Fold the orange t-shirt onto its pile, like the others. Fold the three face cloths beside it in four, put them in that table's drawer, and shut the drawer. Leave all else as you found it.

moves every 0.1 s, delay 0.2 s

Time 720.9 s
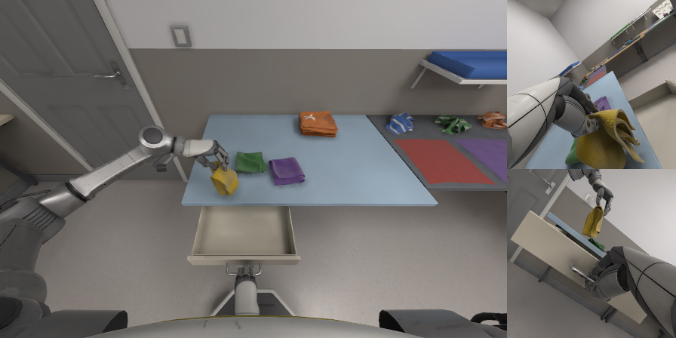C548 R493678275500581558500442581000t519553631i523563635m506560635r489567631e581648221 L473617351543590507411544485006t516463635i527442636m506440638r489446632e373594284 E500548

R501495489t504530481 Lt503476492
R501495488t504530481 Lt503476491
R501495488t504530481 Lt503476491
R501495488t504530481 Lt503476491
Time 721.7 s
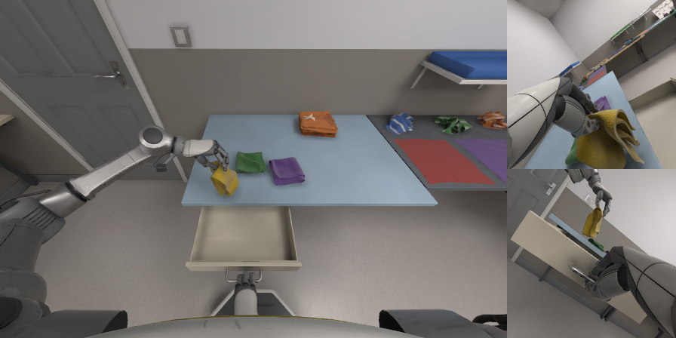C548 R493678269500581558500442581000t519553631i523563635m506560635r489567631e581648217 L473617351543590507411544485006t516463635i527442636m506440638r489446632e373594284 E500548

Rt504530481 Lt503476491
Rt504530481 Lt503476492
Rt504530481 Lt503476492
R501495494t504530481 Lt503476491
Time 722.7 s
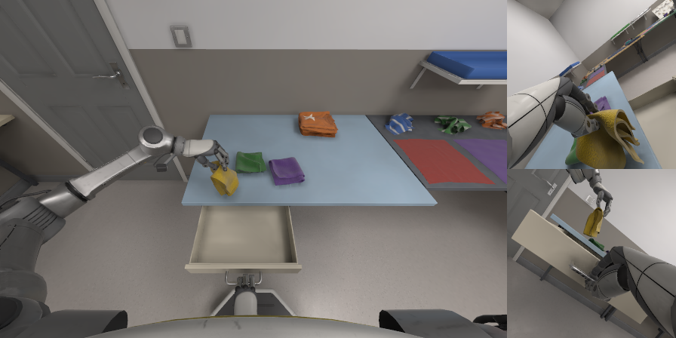C548 R493678269500581558499442581000t519554631i523563635m506559634r489565631e581648217 L473617352543590507411544485006t516463635i527442636m506440638r489446632e373594285 E500548

R500498498t503528483 Lt503476491
Rt503527484m500495498 Lt503476492
Rt503527483i491480490r500497499 Lt503476492
Rt503513493i495489496m500497499r500499500 Lt503476491
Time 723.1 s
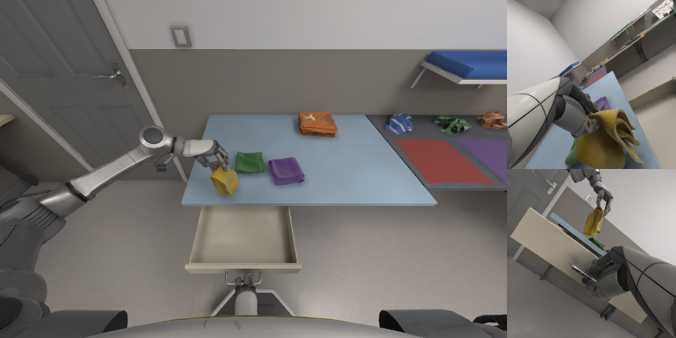C548 R493679269500582558499442582000t520555630i530560634m506556633r489563630e581648217 L473617352543590507411544485006t516463635i527442636m506440638r489446632e372594285 E500548

Rt500499500i501501501m500500499r500500501 Lt503476491
Rt500498500r500501500 Lt503476491
Ri501501500m500501500 Lt503476491
Rt500499499i500500499m500501500r500501499 Lt503476491
Rt500499500i500500499m500502500r500502500 Lt503476491
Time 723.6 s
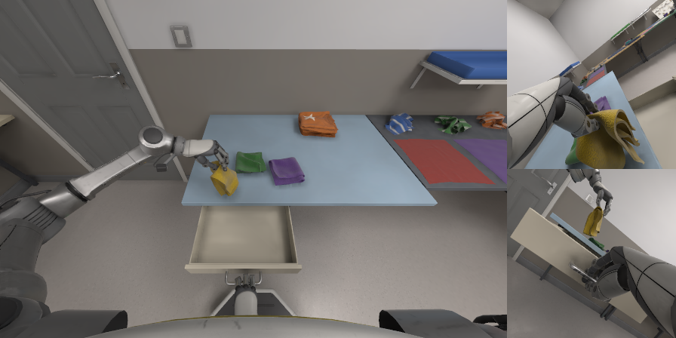C548 R493679269500582558499442582000t519553630i531563635m506557633r489564631e581648217 L473617352543590507411544485006t516463635i527442636m506440638r489446632e372594285 E500548

Rt499494501i500504499m500506500r500506500 Lt503476491
Rt497484503i498509500m500512501r500511500 Lt503476491
R500498499t496480503i495514500m500516501r500512501 Lt503476492
Rt497483503i495510501r500507501 Lt503476492
Rt498490502i496503501m500504501r500502501 Lt503476491
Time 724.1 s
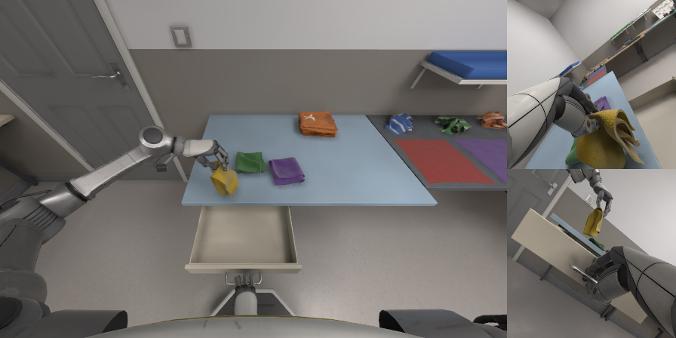C548 R493678269500582558499442582008t518543632i530569634m506566634r489573630e581648217 L473617352543590507411544485006t516463635i527442636m506440638r489446632e373594285 E500548

Rt499495501i498497501m500499501r500498500 Lt503476491
Ri499496500m500498501 Lt503476491
Rr500497500 Lt503476491
Rt500499500 Lt503476491
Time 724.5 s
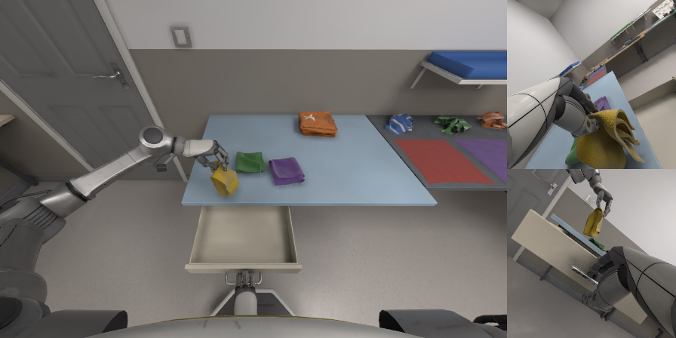C548 R493678269500582558499442582028t515530634i526575635m506574635r489577631e581648218 L473617352543590507411544485006t516463635i527442636m506440638r489446632e373594285 E500548

Rr500498500 Lt503476491
Lt503476491
Lt503476492
Lt503476492
Lt503476491
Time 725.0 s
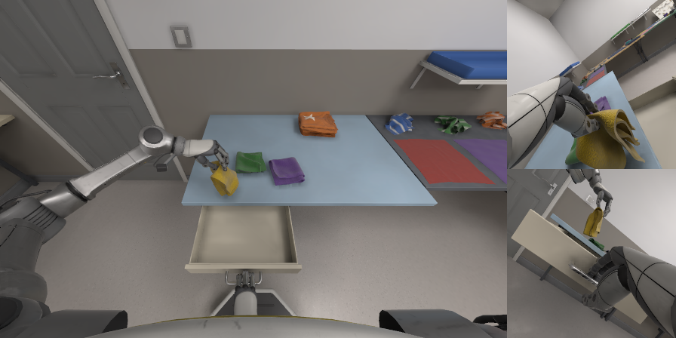C548 R493678269500582558499442582028t515529634i525573635m506573635r489574631e581648218 L473617352543590507411544485006t516463635i527442636m506440638r489446632e373594285 E500548

Lt503476491
Lt503476491
Lt503476491
Lt503476491
R501497497 Lt503476491
R501491494501501501500 Lt503476491
R502487494 Lt503476491
R502487496501501501500 Lt503476492
R502488498 Lt503476492
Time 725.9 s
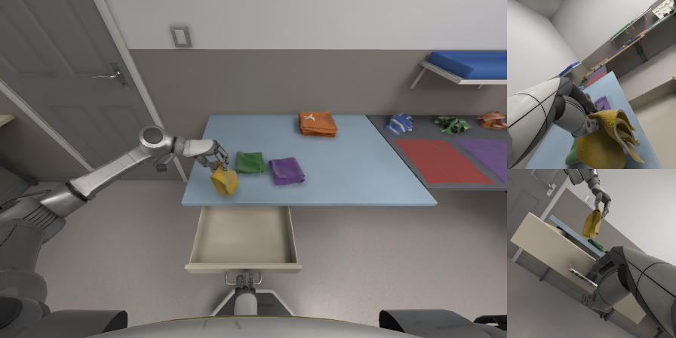C548 R493675267500581559500441581028t515529634i525573635m506573635r489574631e581648216 L473617352543590507411544485006t516463635i527442636m506440638r489446632e373594285 E500548

R502488498501501500500 Lt503476491
R502488498 Lt503476491
R502488498 Lt503476491
R502490498 Lt503476491
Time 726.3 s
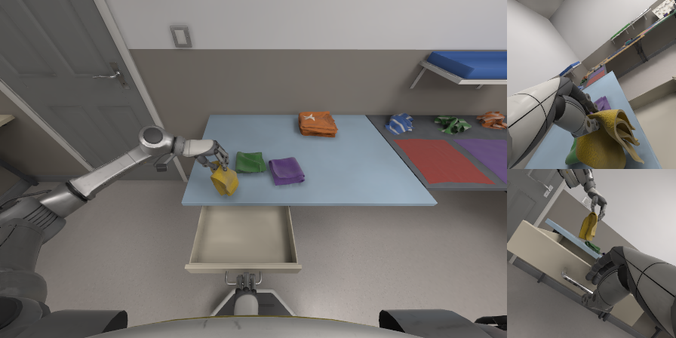C548 R494671267500581559501441581028t515529634i525573635m506573635r489574631e581647215 L473617352543590507411544485006t516463635i527442636m506440638r489446632e373594285 E500548

R502492498 Lt503476491
R501495499 Lt503476491
Lt503476491
R501499499 Lt503476492
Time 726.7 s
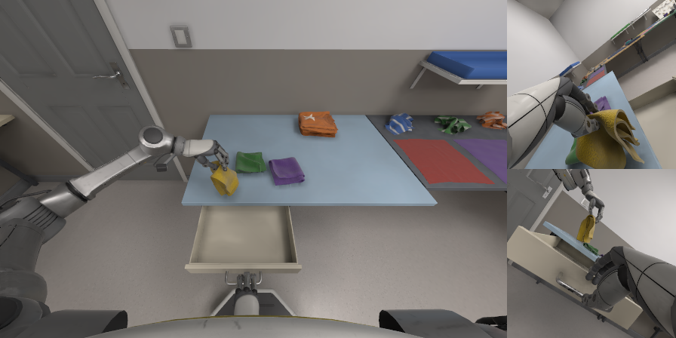C548 R494667266500581559501441581028t515529634i525573635m506573635r489574631e581647214 L473617352543590507411544485006t516463635i527442636m506440638r489446632e373594285 E500548

Lt503476492
Lt503476491
Lt503476491
Lt503476491
Lt503476491
Lt503476491e497490503
Lt503476491e490473506
Lt503476491e488462509
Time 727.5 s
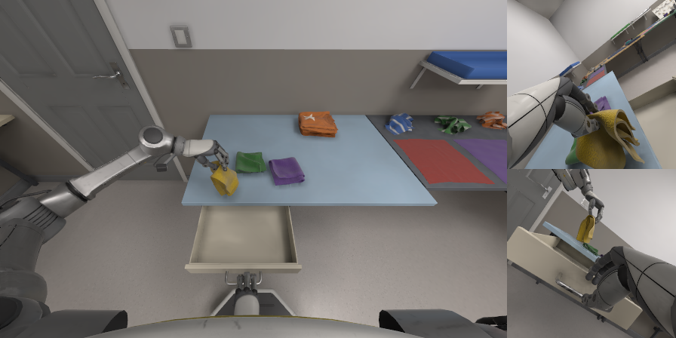C548 R494667266500581559501441581028t515529634i525573635m506573635r489574631e581647214 L473617352543590507411544485006t516463635i527442636m506440638r489446632e372593285 E500548

L501499499t503476492e489459509
Lt503476492e492460509
Lt503476491e495464508
Re499501504 Lt503476491e497467508
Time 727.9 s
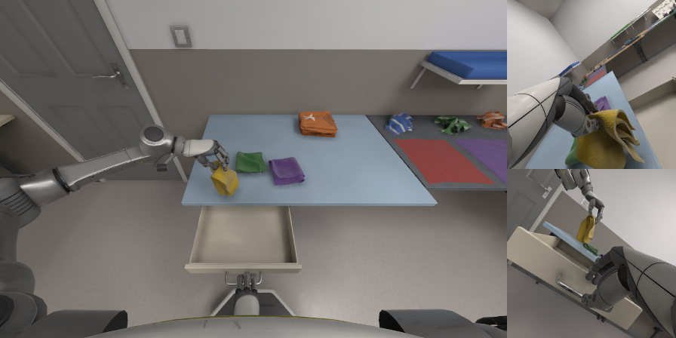C548 R494667266500581559501441580028t515529634i525573635m506573635r489574631e581647214 L473617352543590507411544485006t516463635i527442636m506440638r489446632e368580288 E500548

Lt503476491e499469508
Lt503476491e501471508
Lt503476491e501472506
Lt503476491e502473506
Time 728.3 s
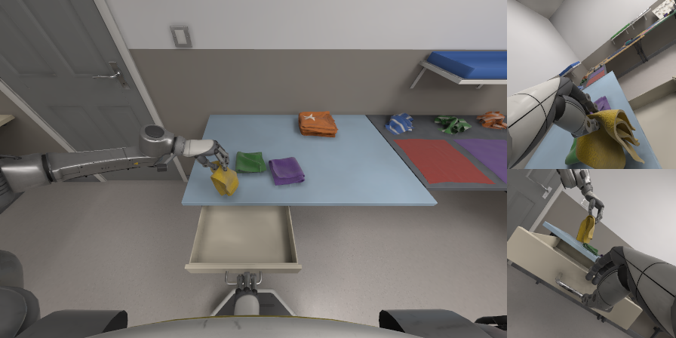C548 R494667266500580559501441580028t515529634i525573635m506573635r489574631e581647215 L473617352543590507411544485006t516463635i527442636m506440638r489446632e367565292 E500548

Lt503476491e504474508
Lt503476492e504474508
Lt503476492e506474507
Lt503476491e506475507
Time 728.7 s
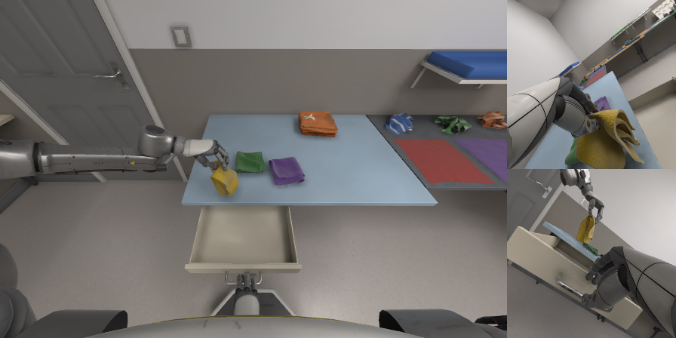C548 R494667266500581559501441581028t515529634i525573635m506573635r489574631e581647215 L473618352544590507412544485006t516463635i527442636m506440638r489446632e368551295 E500548

Lt503476491e507475507
Lt503476491e509477508
Lt503476491e510477508
R505499500 L501498500500499501500t503476491e510478507
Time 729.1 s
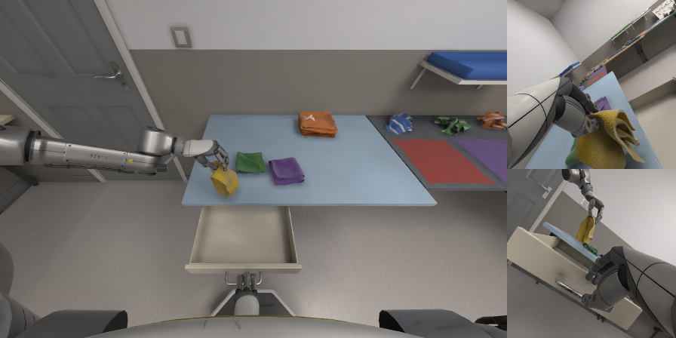C548 R494667266500581559501441581028t515529634i525573635m506573635r489574631e581647215 L473618352544590507412544485006t516463635i527442636m506440638r489446632e370544297 E500548

R514499500 L500498500500497502500t503476491e504489502
R524499501 L500499501500495502500t503476491e497501497
R534499501 L501499502500493503500t503476492
R540499502 L501500502500491503500t503476492
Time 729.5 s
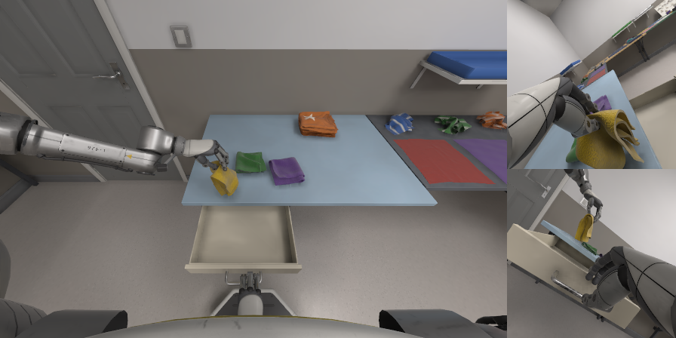C548 R500667267500581559501441581028t515529634i525573635m506573635r489574631e586646215 L473617352542590509412543481006t516463635i527442636m506440637r489446632e373536299 E500548

R542498502e541486505 L501500501500490503500t503476492
R541497502500500500500e541484508 L500500500499491503500t503475491
R541497503499499500500 L500500500499491503500t503475491
R542497503498498499500 L501500499499490503500t503475491
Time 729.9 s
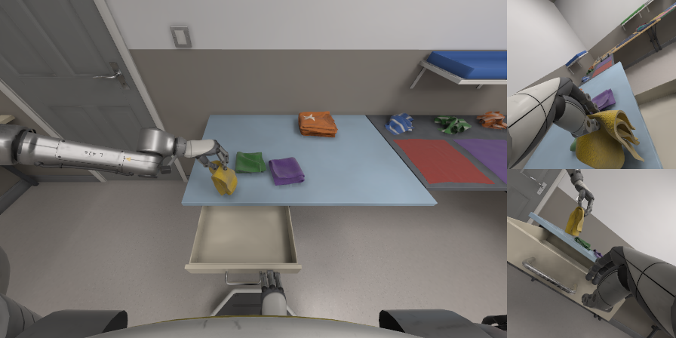C548 R514666267500581559501441581028t515529634i525573635m506573635r489574631e599642216 L472618353537592513413539471006t516463635i527442636m506440637r489446632e369541296 E500548

R543495503497496499500 L500500498499489503500t503475491m500511495
R544493503496495499500e549464513 L499500498499488503500t503475491
R545493504496496500500e548460516 L498501498499488503500t503475491
R543492504496496500500e545456514 L499502499498489503500t503475491
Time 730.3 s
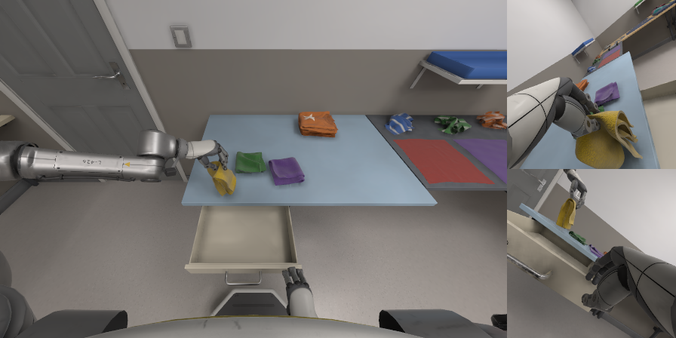C548 R534664269497584555496445584028t515529634i525573635m506573635r489574631e624627221 L472618353530594516417533455006t516463635i527442636m507440637r489446632e365553291 E500548

R540490505495495499500e541454513 L499501499498489503500t503475491
R537489506495495499500e537452515 L499501498499489503500t503475491
R532489509494494499500 L499501497499488503500t503475491
R529487514494492498500 L498501497498488503500t503475491
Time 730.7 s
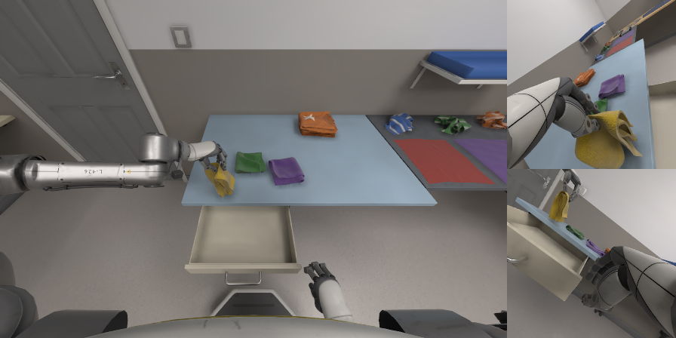C548 R551660271494588548489452587028t515529634i525573635m506573635r489574631e641607227 L470619353522596517424528441006t516463635i527442636m507441637r489446632e364560289 E500548

R528485522493490498500 L499501496497488502500t503475491
R526483530493490498500 L499501496497488502500t503475491
R524482535493490498500 L499501495497487503500t503475491
R520482538493490498500 L499501494498487503500t503475491i495513495
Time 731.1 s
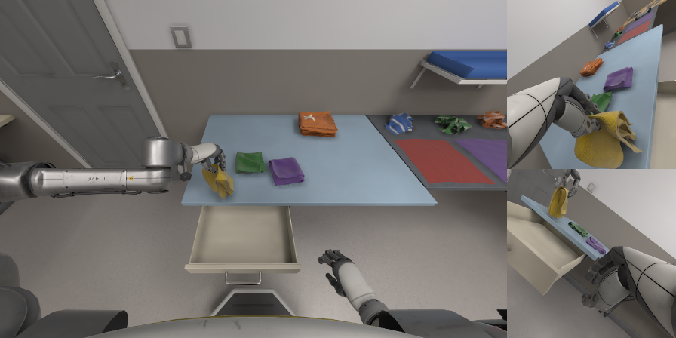C548 R563655280490592537476461589028t515529634i525573635m506573635r489574631e653582236 L470620352516597517435523428005t516463635i527443636m507441637r489446632e365565290 E500548

R516482540493489497500 L499501493498488502500t503475491
R510483539493489498500e502456518 L498500493498488502500t503475491
R503484537495487498500e500467517 L499500492497489502500t503475491
R499485536497486498500e499477516 L499500491498489502500t503475491
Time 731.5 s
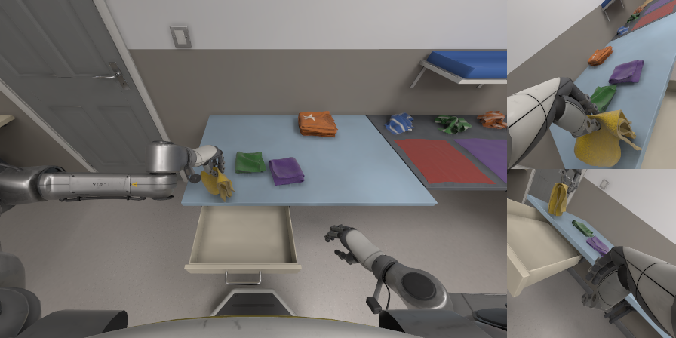C548 R570648296489596525461472588028t515529634i525573635m506573635r489574631e656559244 L469621350510598516449519416005t516464635i526443636m507441637r489447632e367569291 E500548

R496485536498485498500e498483517 L499500490499489501500t503475491
R495486536498485498500e496488520 L499501488499489501500t503475491
R493487537499484499500e495492523 L498501487498490501500t503475491
R491487538499484499500 L498500486498490501500t503475491i497513495
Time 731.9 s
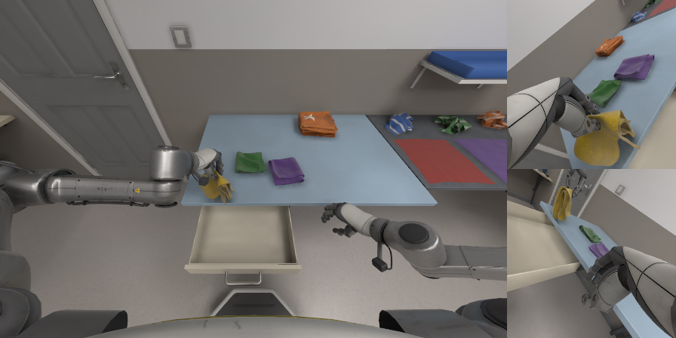C548 R569643309487597519444477580028t515529634i525573635m506573635r489574631e656552249 L468621346506599515461516409005t516464635i526443636m507441637r489447632e368571293 E500548

R491489538498484498500 L499500485498489500500t503475491
R491491535499485498500 L509499487500493501500t503475491e516536504
R492492530499487499500 L518496489503497501500t503474491e536590489
R493494526499488500500 L503498489500494501500t503474491e550623463
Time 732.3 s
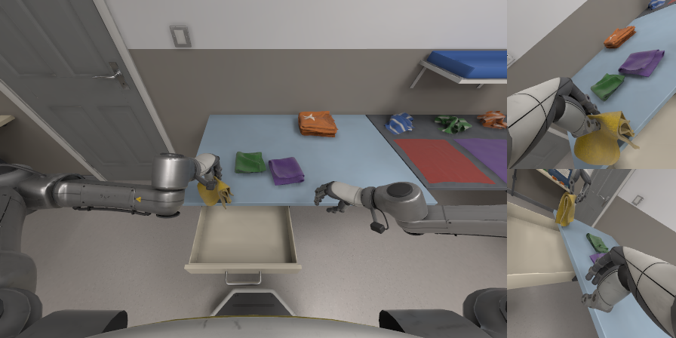C548 R566639325486598513426481565028t515529634i525573635m506573635r489574631e653548260 L468622341504599513475514404005t516464635i526443636m507441637r489447632e371575294 E500548

R493495526500488500500 L486503486497490500500t503474491e565625443
R491496528501486501500 L486505483498490500500t503474491m499511495e583606440
R490496530501485501500 L493504483500492501500t503474491e590579449
R489497531501484501500 L498503483500494502500t503474491e587554457
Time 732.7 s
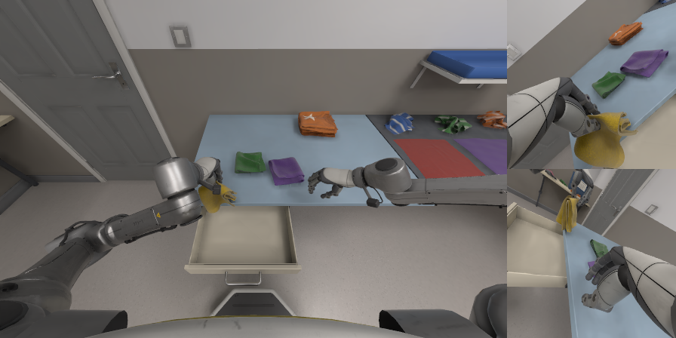C548 R562636339483598508414481547028t515529634i525573635m506573635r489574631e648547275 L468622335503599512485513402005t516463635i526443636m507441637r489447632e399628275 E500548

R489497531501484501500 L499503483500494502500t503474491i496513495e579537463
R489497531501485502500 L499502484500494502500t503474491e571524467
R490497531501485502500 L499502485500495501500t503474491e558515471
R491498532501484501500 L499503486500495501500t503474491i497514494e545509475
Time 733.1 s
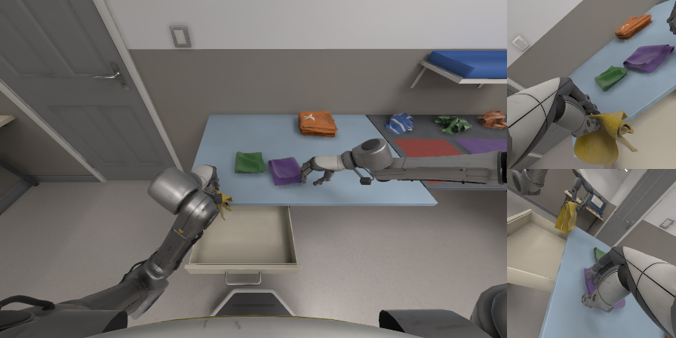C548 R558636352479598505406478526028t515529634i525573635m506573635r489574631e640551287 L467623328501599512494512401005t516464636i525443636m507442637r489447632e432646258 E500548

R494500533500484501500 L499507488503496501500t503474490e534507468
R495503535500485501500 L499512489506498501500t503474490e524507457
R496507536500485501500 L498520490508499501500t503474491e495506451
R497511537501485501500 L499527491509499500500t503474491e463503451
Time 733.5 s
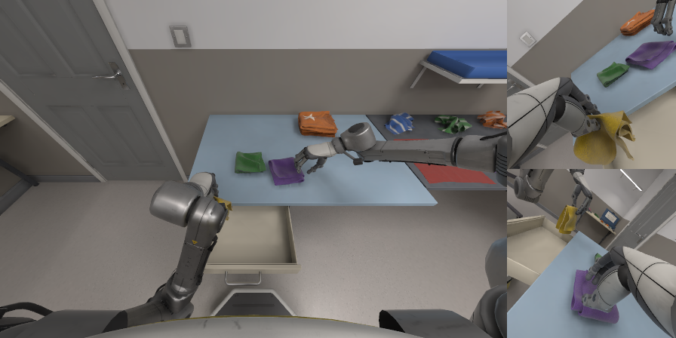C548 R555636367476597500403476503028t515529634i525573635m506573635r489574631e629557301 L467626323500599516499516401004t516463635i526443636m507442637r489447632e447649243 E500548

R497511533501487501500 L499528493508500500500t503474491e450499461
R498510525500490501500 L499524494506501500500t503474491e455496474
R499505514500494500500 L500515496t503474491e471496486
R500502504 L500506497501500499500t503474491e488498496
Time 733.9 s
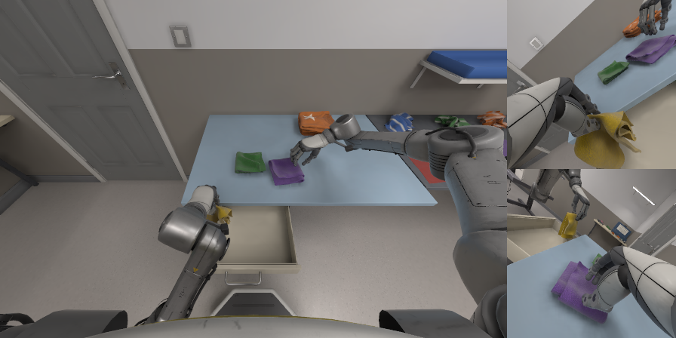C548 R554640379474596495405473486028t515529634i525573635m506573635r489574631e615565312 L467636321499597526500526403004t516463635i526443636m507441637r489447632e435650229 E500548

Lt503475491
Lt503475491
Lt503475491
Lt503475491
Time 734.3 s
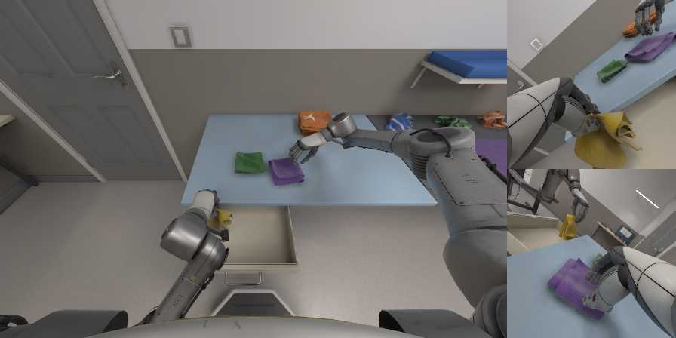C548 R554641382474596494405473482028t515529634i525573635m506573635r489574631e609569316 L467638320500596527500527404004t516463635i527443636m507441637r489447632e427649225 E500548

R499499499 L499499500t503475491
R498499499 L499500500t503475491
L499500500t503475491
Lt503475491
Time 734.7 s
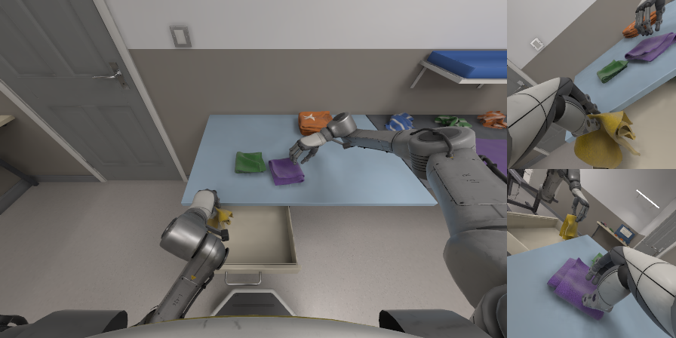C548 R554641382474596494405473482028t515529634i525573635m506573635r489574631e609568316 L467638320500596527500527404004t516463635i527443636m507441637r489447632e427649225 E500548

Lt503475491
Lt503475491
Lt503475491
Lt503475491
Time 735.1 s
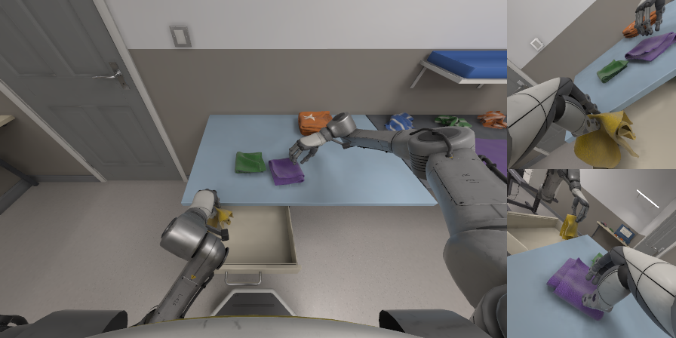C548 R554641382474596494405473482028t515529634i525573635m506573635r489574631e609568316 L467639321500596527500527404004t516463635i527443636m507441637r489447632e427649225 E500548

Lt503475491
Lt503475491
Lt503475491
Lt503475491
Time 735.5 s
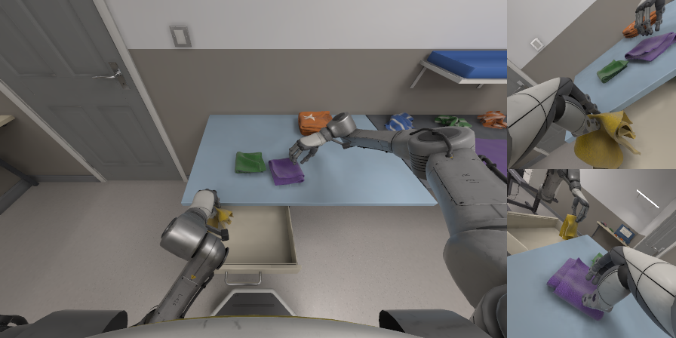C548 R554641382474596494405473483028t515529634i525573635m506573635r489574631e609568316 L467639321500596527500527404004t516463635i527443636m507441637r489447632e427649225 E500548

Lt503475491
Lt503475491
Lt503475491
Lt503475491
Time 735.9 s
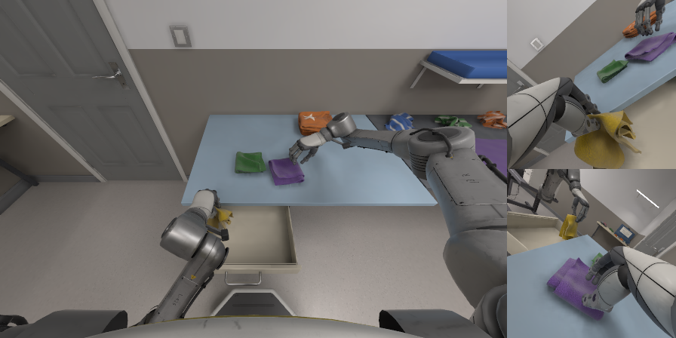C548 R554641382474596494405473483028t515529634i525573635m506573635r489574631e609568316 L467639321500596527500527404004t516463635i527443636m507441637r489447632e427649225 E500548

Lt503475491
Lt503475491
Lt503475491
Lt503475491
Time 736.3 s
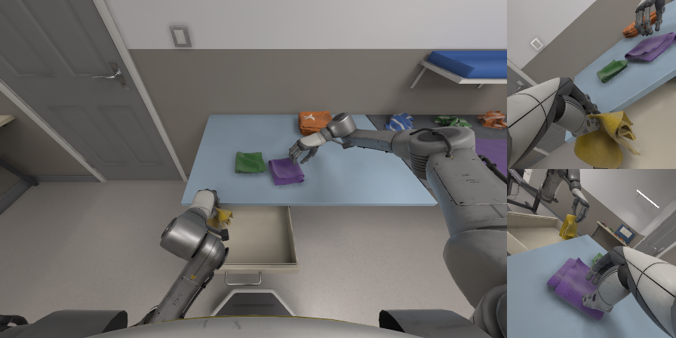C548 R554641382474596494405473483028t515529634i525573635m506573635r489574631e609568316 L467639321500596527500527404004t516463635i527443636m507441637r489447632e427649225 E500548

Lt503475491
Lt503475491
Lt503475491
Lt503475491
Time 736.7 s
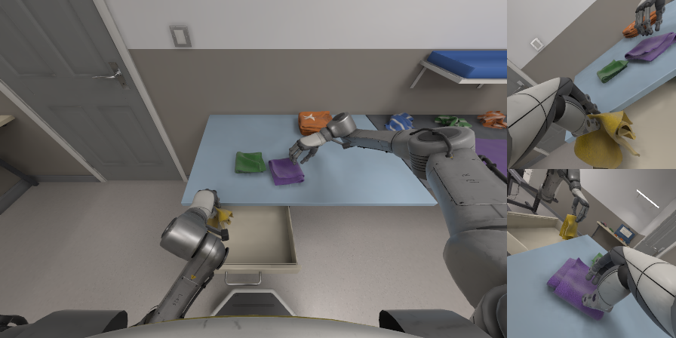C548 R554641382474596494405473483028t515529634i525573635m506573635r489574631e609568316 L467639321500596527500527404004t516463635i527443636m507441637r489447632e427649225 E500548

Lt503475491
Lt503475491
Lt503475491
Lt503475491
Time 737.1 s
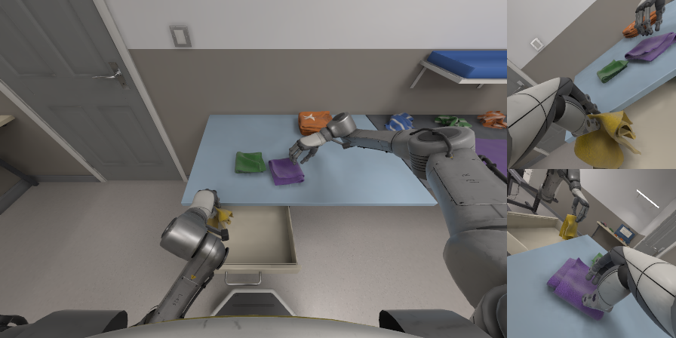C548 R554641382474596494405473483028t515529634i525573635m506573635r489574631e609568316 L467639321500596527500527404004t516463635i527443636m507441637r489447632e427649225 E500548

Lt503475491
Lt503475491
Lt503475491
Lt503475491
Lt503475491
Lt503475491
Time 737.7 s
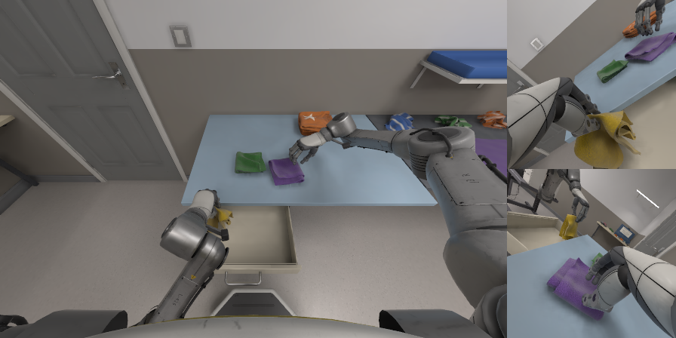C548 R554641382474596494405473483028t515529634i525573635m506573635r489574631e609568316 L467639321500596527500527404004t516463635i527443636m507441637r489447632e427649225 E500548

Lt503475491
Lt503475491
Lt503475491
Lt503475491
Lt503475491
L500501500502500500500t503475491
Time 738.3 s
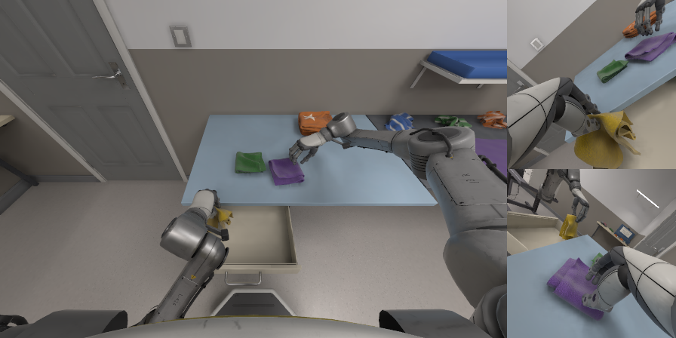C548 R554641382474596494405473483028t515529634i525573635m506573635r489574631e609568316 L467639321500596527500527404004t516463635i527443636m507441637r489447632e427649225 E500548

L500503501505500500500t503475491
L499506501508500500500t503475491
L499509500510500499500t503475491
L499511500511500499500t503475491
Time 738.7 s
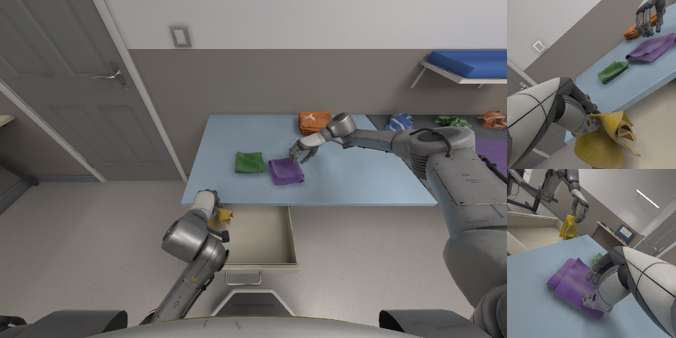C548 R554641382474596494405473483028t515529634i525573635m506573635r489574631e609568316 L467640321499594533500533406004t516463635i527443636m507441638r489447632e425649221 E500548

L500512499512500500500t503475491
L500513498512500500500t503475491
L500514498511500499500t503475491
L500516498510500499500t503475491
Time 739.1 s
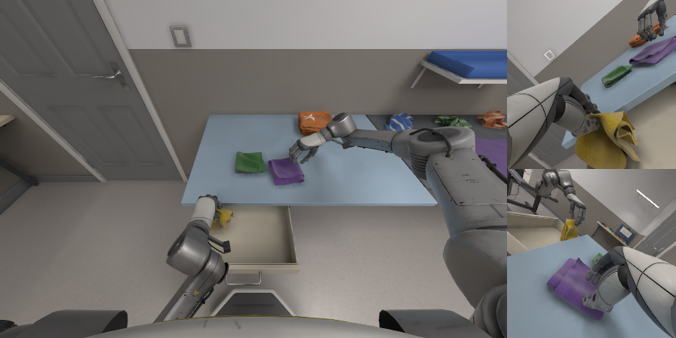C548 R554641382474596494405473483028t515529634i525573635m506573635r489574631e609568316 L467645322500588548500548412004t516462635i527443636m507441638r489447632e423646208 E500548

L500517497509500500500t503475491
L500515496507500500500t503475491e502495483
L500511495505500500500t503476491e501496487
L499508491t503476491e502496486
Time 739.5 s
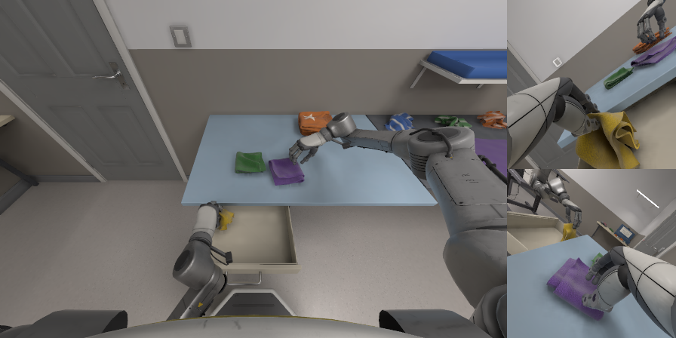C548 R554641382474596494405473483028t515529634i525573635m506573635r489574631e608569316 L467651322500581558500558419004t516462635i527442636m507441638r489447632e424644199 E500548

L499507487t503476491
L500506484t503476491
L500505483t503476491
L499505483t503476491
